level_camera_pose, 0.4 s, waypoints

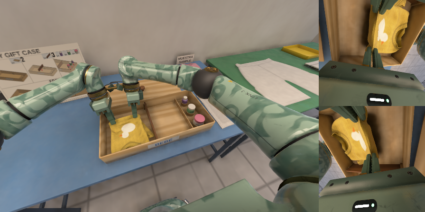R -116 421 325, 1 93 -36, -30 34 89, 3. L -208 420 288, 20 94 -28, 29 -33 -90, 7. Base. Head -18 48. Camera 494, 0 74 67, 100 0 0
R471605331501593464470534589003 L448605322520594472529467410007 B500500500 E500500

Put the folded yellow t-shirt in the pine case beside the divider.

R471605335500594466470532590000 L447605325520595474530469410007
